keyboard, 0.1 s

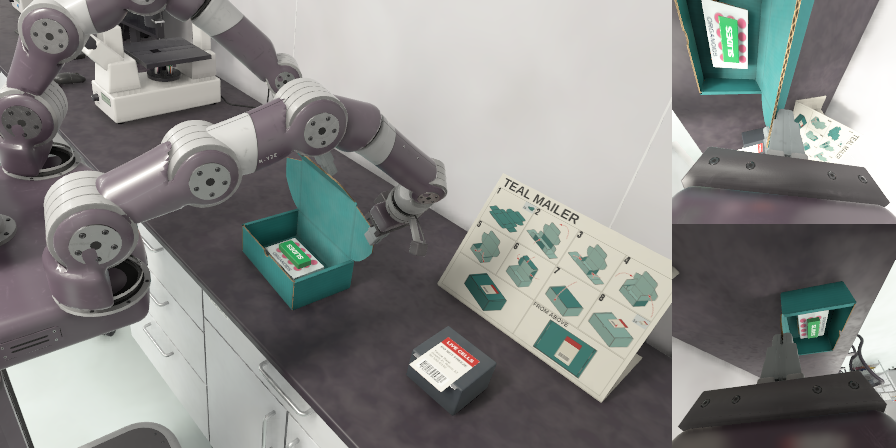R 146 650 904, -27 87 42, -82 2 -57, 2. L 43 552 998, 46 88 9, 72 -44 55, 0. Base. Camera 838, 6 57 82, 99 -10 0

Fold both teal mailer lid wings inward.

R> x2 L> a4 f11 s3
